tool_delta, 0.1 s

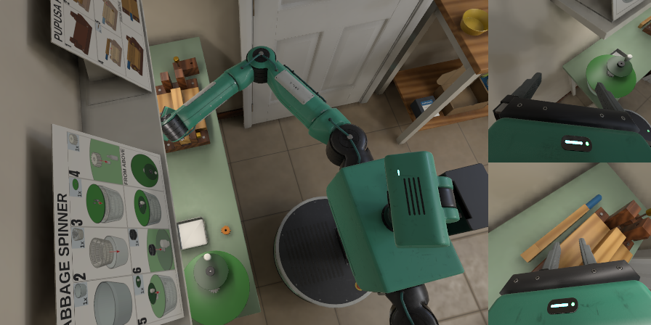R -335 1091 571, -43 74 51, 38 -36 85, 38. L -79 865 -218, -72 64 29, 52 21 83, 110. Base. Camera 1190, -2 94 34, 100 2 0

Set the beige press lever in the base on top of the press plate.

R508493513492497528500 L500500500500500500500 B500500500
